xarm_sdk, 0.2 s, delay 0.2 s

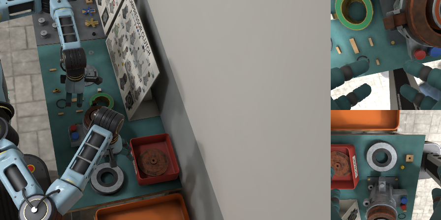R 368 -315 237, 0 0 -100, -100 9 0, 112, tips 19 -76 125, 19 77 125, -19 76 125, -19 -77 125. L 348 -15 163, 0 1 -100, -35 -94 -1, 39, tips 19 28 112, 19 -27 112, -19 -27 112, -19 27 112. Base. Camera 135 -960 1553, 30 48 -82, 93 -35 13
right.set_servo_cartesian([368.5, -315.3, 236.5, 179.8, 0.0, -94.9])
right.set_gripper_position(850)
right.move_thumb(18.7, -76.5, 124.7)
right.move_index(18.6, 76.5, 125.0)
right.move_middle(-18.6, 76.5, 125.1)
right.move_ring(-18.6, -76.6, 125.3)
left.set_servo_cartesian([347.6, -15.4, 162.7, -179.6, 0.3, -20.2])
left.set_gripper_position(296)
left.move_thumb(18.6, 27.6, 111.9)
left.move_index(18.6, -27.4, 111.7)
left.move_middle(-18.6, -27.1, 111.9)
left.move_ring(-18.6, 27.1, 111.9)
base.move(0.0, 0.0, 0.0)

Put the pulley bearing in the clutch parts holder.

right.set_servo_cartesian([368.7, -315.3, 236.5, 179.8, 0.1, -94.9])
right.move_thumb(18.8, -76.3, 124.8)
right.move_index(18.6, 77.1, 124.2)
right.move_middle(-18.6, 76.9, 124.4)
right.move_ring(-18.6, -77.2, 124.6)
left.set_servo_cartesian([385.9, -86.5, 213.7, -180.2, 0.1, -31.2])
left.set_gripper_position(292)
left.move_thumb(18.6, 27.8, 111.1)
left.move_index(18.6, -28.3, 111.6)
left.move_middle(-18.6, -27.4, 112.0)
left.move_ring(-18.6, 27.0, 111.3)
base.move(-0.1, 0.1, 0.0)
